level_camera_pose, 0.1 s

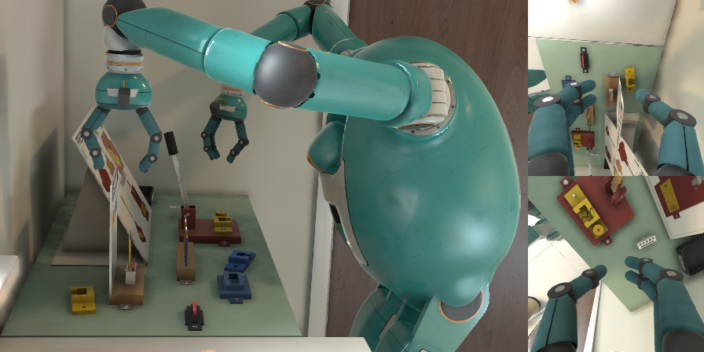R -80 396 1941, -11 99 -3, -90 -8 42, 25, tips 0 -22 145, 12 20 147, -12 20 147. L -219 287 1315, -1 100 1, -99 -1 -13, 56, tips 0 37 145, 12 -36 146, -12 -36 146. Base. Camera 566, 1 22 97, 100 -5 0
R480599735489599497410492542025t500500500i500500500m500500500 L445572579499600501401499487056t500500500i500500500m500500500 B500500500

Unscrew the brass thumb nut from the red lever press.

R480604734492600496424496565025 L445572579499600501401499487057
